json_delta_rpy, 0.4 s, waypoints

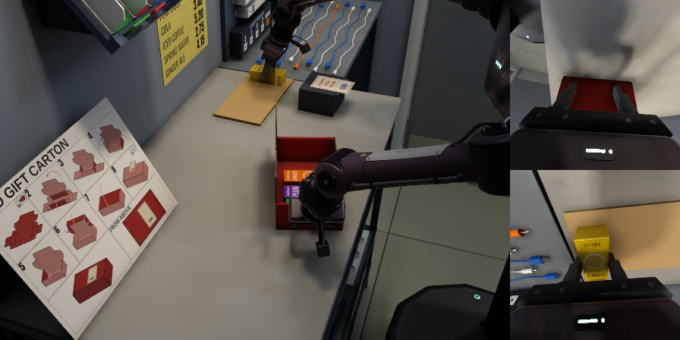R 587 -616 35, 28 -14 -95, 44 90 0, 45. L 545 101 39, -5 -57 -82, 100 -9 0, 69. Base. Camera 727 1039 891, -5 -80 -60, -100 6 -1

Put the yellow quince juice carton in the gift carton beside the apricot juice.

{"right": {"position": {"x": -2.4, "y": 17.2, "z": 46.5}, "rotation": {"roll": 0.0, "pitch": 0.1, "yaw": 0.0}, "grip": 0.38}, "left": {"position": {"x": 0.2, "y": -0.5, "z": -0.2}, "rotation": {"roll": -0.1, "pitch": 0.0, "yaw": 0.0}}}
